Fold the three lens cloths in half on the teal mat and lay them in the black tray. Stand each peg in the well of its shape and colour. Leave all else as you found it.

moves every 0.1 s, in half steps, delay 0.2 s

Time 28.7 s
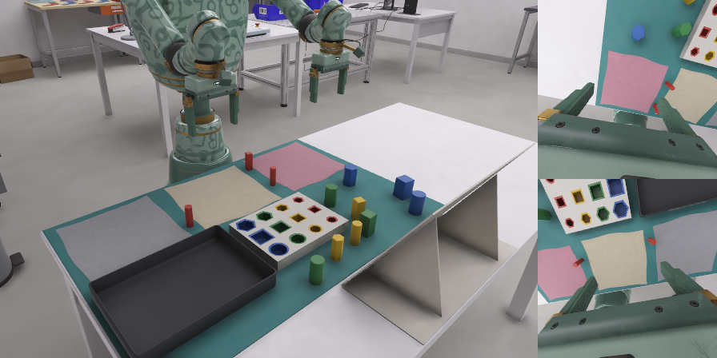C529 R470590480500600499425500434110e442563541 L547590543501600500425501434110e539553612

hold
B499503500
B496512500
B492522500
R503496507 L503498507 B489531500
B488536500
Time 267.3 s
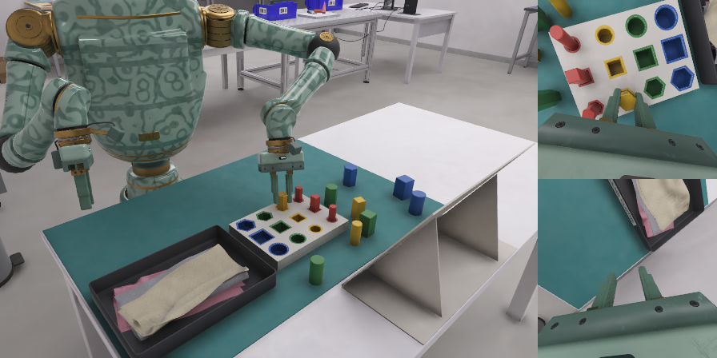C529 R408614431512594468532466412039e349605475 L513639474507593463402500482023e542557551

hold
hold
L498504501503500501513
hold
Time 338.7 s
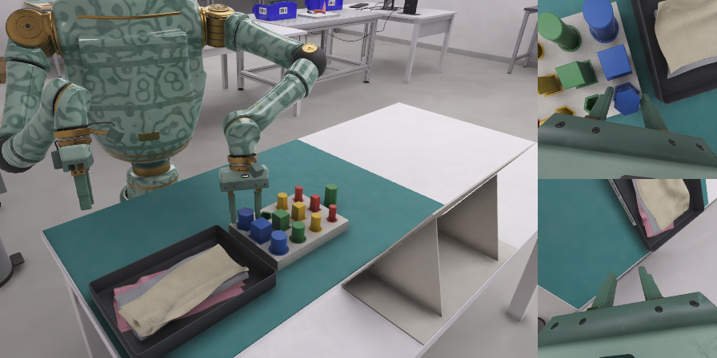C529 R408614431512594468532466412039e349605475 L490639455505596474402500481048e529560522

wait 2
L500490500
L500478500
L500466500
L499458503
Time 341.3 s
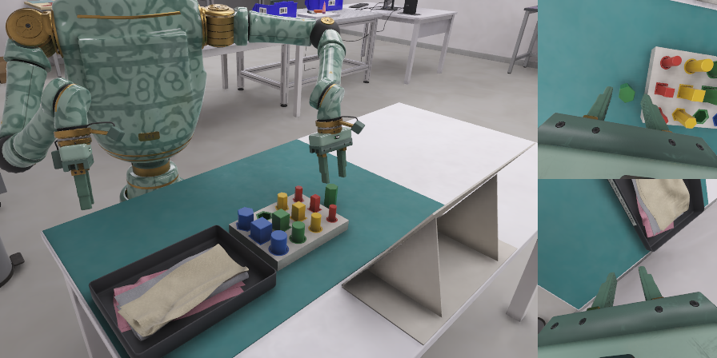C529 R408614431512594468532466412039e349605475 L547630490514597479418499442051e544550568

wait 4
L499500498
hold
hold
hold
L498506501
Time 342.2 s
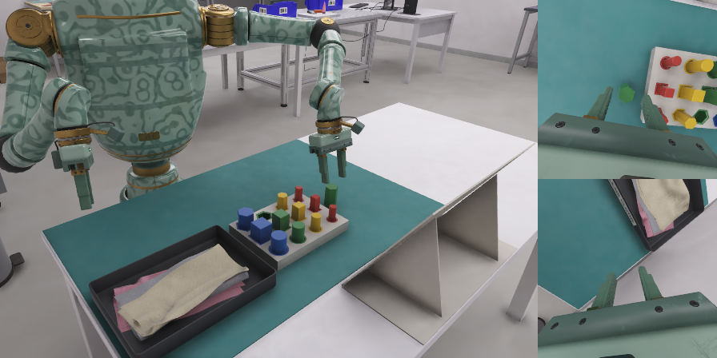C529 R408614431512594468532466412039e349605475 L547630490515597479418500442051e544550568

L498516501
L499526498
L498532496
L499534498
L498532501499498498500
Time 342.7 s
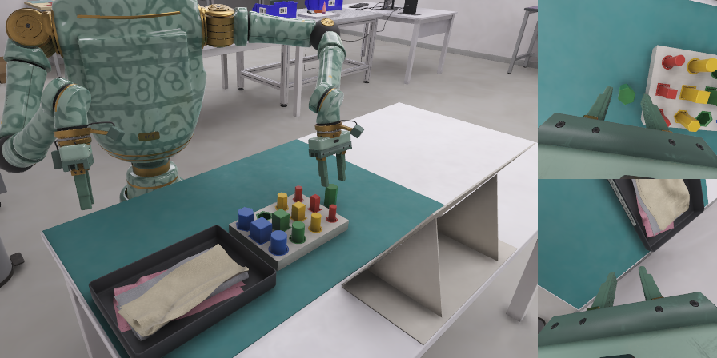C529 R408614431512594468532466412039e349605475 L547633490515597479418500442051e544551567

L499526503e500502489
L500518500500500500500
hold
L499502503
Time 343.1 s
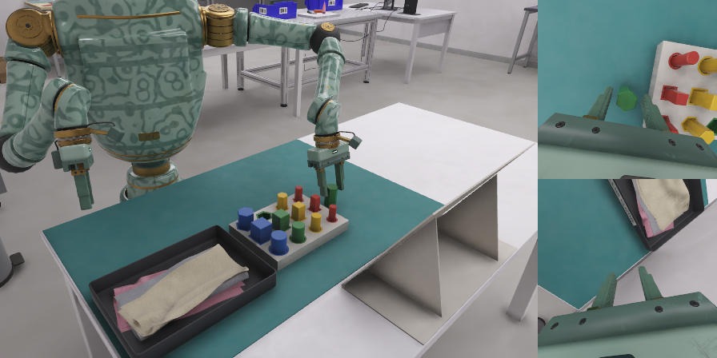C529 R408614431512594468532466412039e349605475 L547640489515597479419500441051e544553564

hold
L498500501500500500460
L500500500500500500460
L500500500500500500467
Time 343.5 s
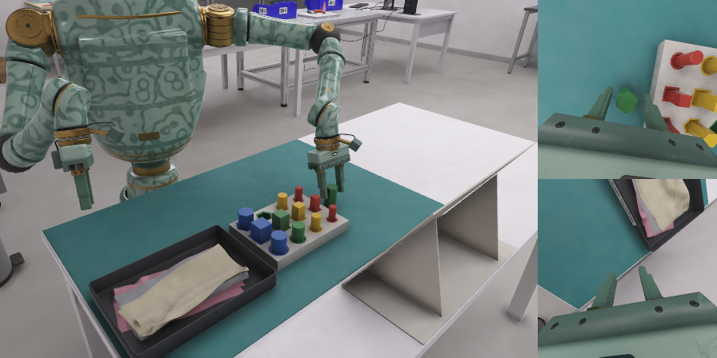C529 R408614432512594468532466412039e349605475 L547641489515597479419500442048e544553564

hold
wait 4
L500484500
L498464501
L495440498500504500500
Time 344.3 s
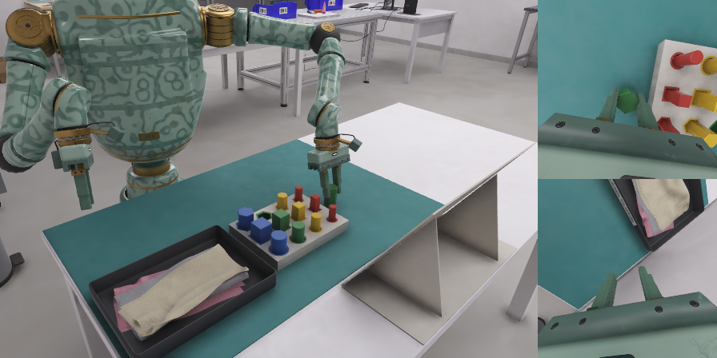C529 R408614432512594468532466412039e349605475 L547641489515597479419500442029e544553564

L489424494500508500500
L478422490500510500500
L466430482500514500500
L446458471500518500500
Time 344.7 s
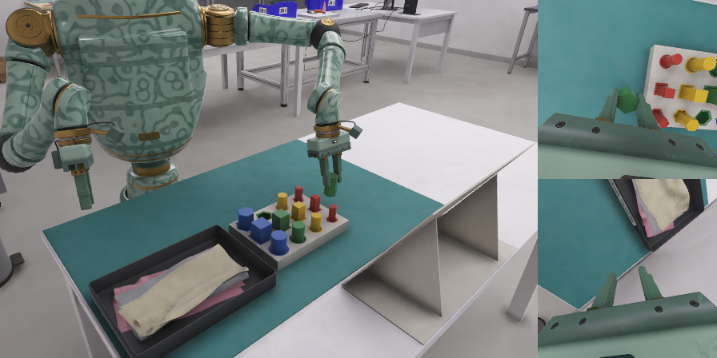C529 R408614431512594468532466412039e349605475 L545628489514597478417500445029e544549568

L424482461500520500500
L415496456500520500500
L413498455500520500500e494496433
L413500455500522500500
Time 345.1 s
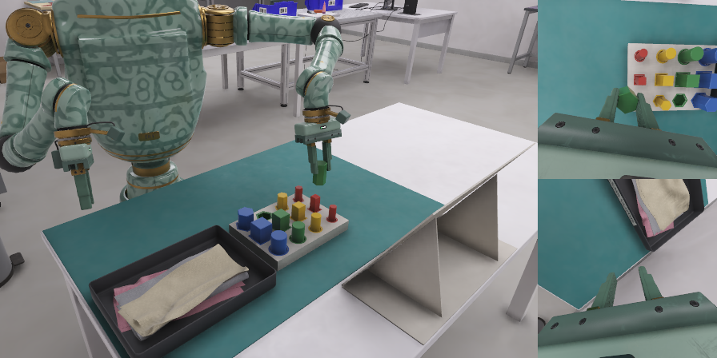C529 R408614432512594468532466412039e349605475 L535621483512597477411500454029e544548563

L413498457500522500500
L414502459501522502500
L420510461500520500500
L436530469498514501500
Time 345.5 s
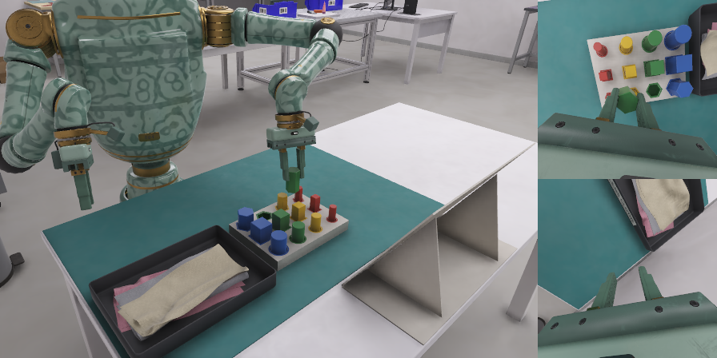C529 R408614431512594468532466412039e349606475 L517621473509597476405500469029e542548549

L455546478498510501500
L475544487
L487532495500504500500
L495516498
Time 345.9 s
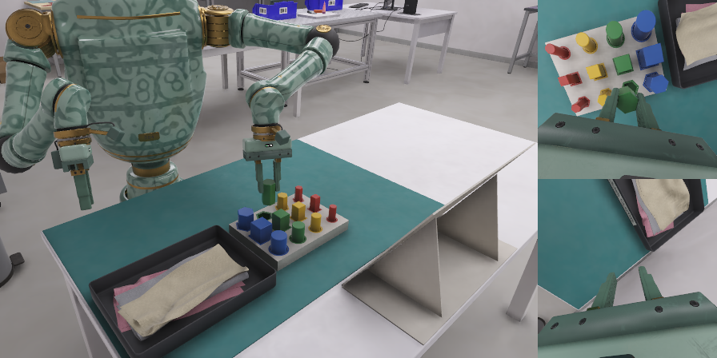C529 R408614431512594468532466412039e349605475 L503627466505597475402500480029e539552537

L498504501
hold
hold
hold
